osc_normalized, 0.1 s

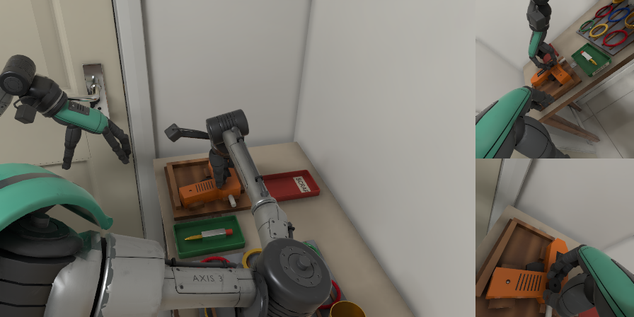R 561 -101 59, -2 -2 -100, 85 53 -3, 17, tips 17 31 124, 24 63 125, 6 64 125, -10 40 58, -21 40 53. L 392 96 129, 0 0 -100, -73 69 0, 96, tips 15 12 123, 21 -106 124, 4 -106 125, -13 -107 122, -28 -104 102. Base. Camera -71 -519 659, 70 41 -58, 53 -85 3

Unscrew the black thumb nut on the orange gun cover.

[0.000, 0.000, 0.000, 0.007, -0.001, 0.308, 0.93, -0.002, -0.008, 0.007, 0.005, 0.007, 0.001, 0.000, 0.006, 0.000, 0.000, 0.000, 0.000, 0.000, 0.000, 0.000, 0.000, 0.000, 0.000, 0.000, 0.000, 0.000, -1.00, 0.000, 0.000, 0.000, 0.000, 0.000, 0.000, 0.000, 0.000, 0.000, 0.000, 0.000, 0.000, 0.000, 0.000, 0.000, 0.000, 0.000, 0.000]
